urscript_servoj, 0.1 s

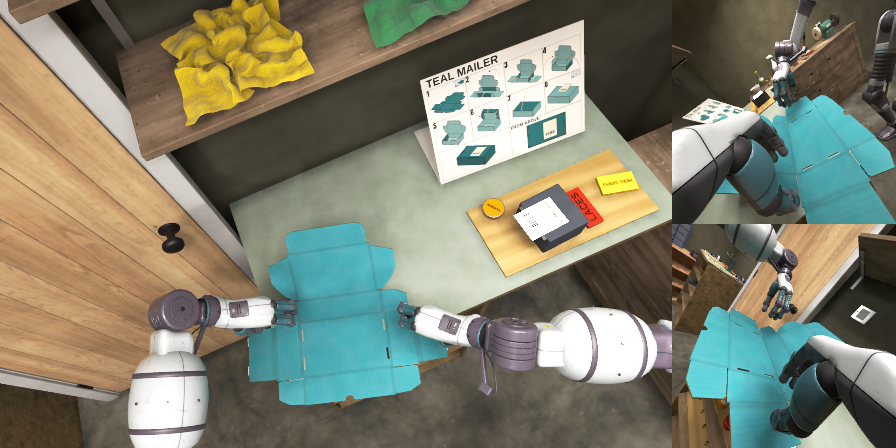R joints 60 41 -63 128 21 -53 32, 584 44 50, 31 20 -93, 62 70 36, 45, tips 21 25 153, 30 91 155, 6 91 155. L joints 68 56 -40 84 110 -86 -78, 689 366 98, 3 -15 -99, 8 99 -14, 58, tips 21 -18 153, 30 -97 155, 6 -97 155. Torso joints 485. Base. Camera 335 148 1200, 44 0 -90, -29 -95 -15
servoj([1.0520, 0.7241, -1.1001, 2.2322, 0.3746, -0.9202, 0.5515]) # right
rq_move(158) # right
set_thumb([0.021, 0.025, 0.153]) # right
set_index([0.030, 0.091, 0.155]) # right
set_middle([0.006, 0.091, 0.155]) # right
servoj([1.1927, 0.9840, -0.6954, 1.4663, 1.9184, -1.5044, -1.3549]) # left
rq_move(130) # left
set_thumb([0.021, -0.018, 0.153]) # left
set_index([0.030, -0.097, 0.155]) # left
set_middle([0.006, -0.097, 0.155]) # left
set_torso([0.485])
set_base([0.000, 0.000, 0.0000])

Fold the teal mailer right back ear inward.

servoj([0.9916, 0.7614, -1.0343, 2.2333, 0.3986, -0.8819, 0.6660]) # right
servoj([1.1729, 0.9688, -0.7500, 1.5661, 1.8417, -1.4850, -1.3136]) # left
rq_move(129) # left
set_thumb([0.021, -0.019, 0.153]) # left
set_base([0.000, 0.000, 0.0005])
